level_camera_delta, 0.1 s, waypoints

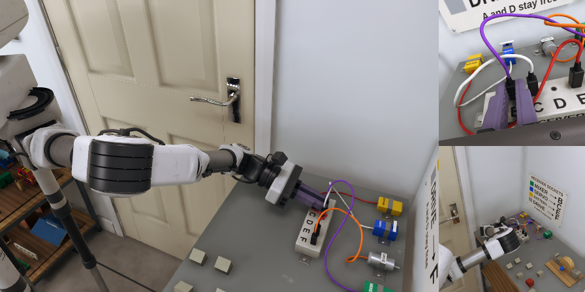R 205 562 531, 85 29 -43, -46 1 -89, 11. Base. Camera 608, -4 59 81, 100 6 0

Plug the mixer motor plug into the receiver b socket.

R500498500501501502489 B501500500
